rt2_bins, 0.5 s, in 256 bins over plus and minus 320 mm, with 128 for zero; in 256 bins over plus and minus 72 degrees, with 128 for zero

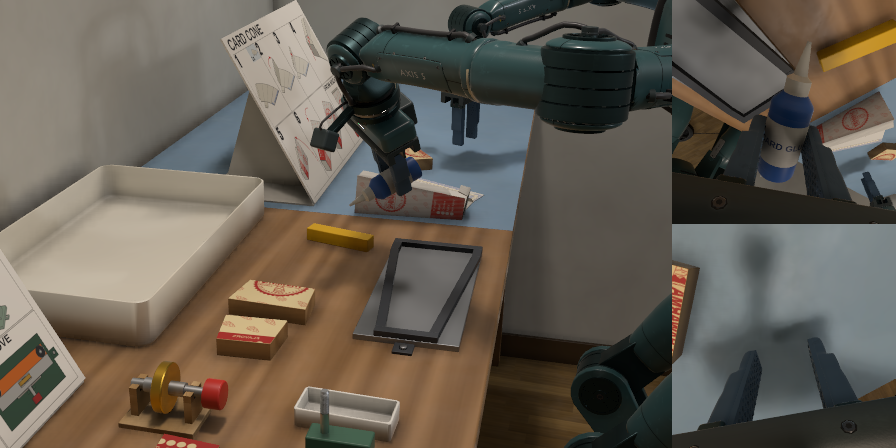R 461 -293 823, -1 -3 -100, -32 -95 4, 41. L 466 244 915, -12 -45 -88, 70 -67 25, 31. Base. Camera 196 1377 1317, 27 -89 -37, -95 -30 1

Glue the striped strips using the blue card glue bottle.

0 128 128 128 128 128 128 159 139 181 125 142 118 109 189 128 128 128
